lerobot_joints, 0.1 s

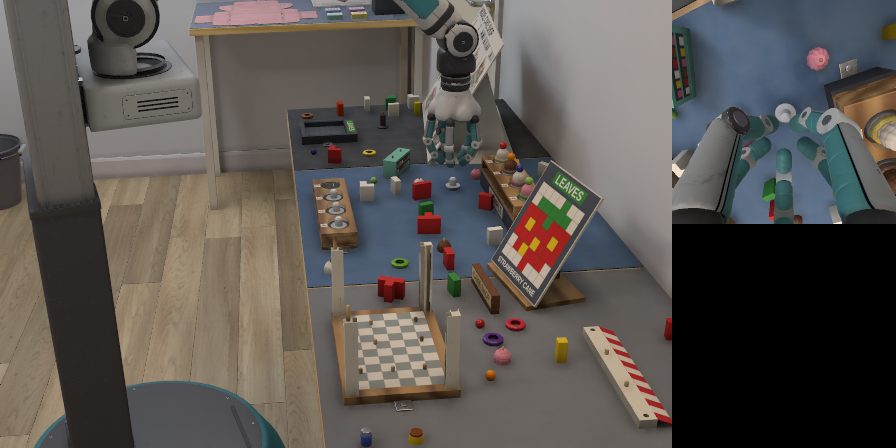R joints 8 56 79 0 45 81, 685 -82 73, 0 1 -100, 2 -100 -1, 29, tips 0 -22 146, 22 -7 146, 13 18 147, -13 18 147, -21 -7 146. Torso joints 751. Base. Camera -126 -1696 756, 29 86 -42, 94 -33 -3
{"j1.pos": 7.6, "j2.pos": 56.1, "j3.pos": 78.6, "j4.pos": 0.5, "j5.pos": 45.5, "j6.pos": 81.1, "grip.pos": 18, "thumb_x.pos": 0.0, "thumb_y.pos": -22.4, "thumb_z.pos": 146.4, "index_x.pos": 22.1, "index_y.pos": -7.0, "index_z.pos": 146.4, "middle_x.pos": 13.5, "middle_y.pos": 18.0, "middle_z.pos": 146.7, "ring_x.pos": -13.0, "ring_y.pos": 17.8, "ring_z.pos": 146.7, "little_x.pos": -21.4, "little_y.pos": -7.1, "little_z.pos": 146.4, "t1.pos": 751.1, "forward.pos": 0.0, "left.pos": 0.0, "turn_left.pos": 0.0}

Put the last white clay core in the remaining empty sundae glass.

{"j1.pos": 7.6, "j2.pos": 56.2, "j3.pos": 78.4, "j4.pos": 0.4, "j5.pos": 45.5, "j6.pos": 81.6, "grip.pos": 18, "thumb_x.pos": 0.0, "thumb_y.pos": -22.5, "thumb_z.pos": 146.4, "index_x.pos": 21.9, "index_y.pos": -7.1, "index_z.pos": 146.4, "middle_x.pos": 13.8, "middle_y.pos": 18.2, "middle_z.pos": 146.7, "ring_x.pos": -13.2, "ring_y.pos": 17.9, "ring_z.pos": 146.7, "little_x.pos": -21.1, "little_y.pos": -7.1, "little_z.pos": 146.4, "t1.pos": 751.1, "forward.pos": 0.0, "left.pos": -0.3, "turn_left.pos": 0.0}
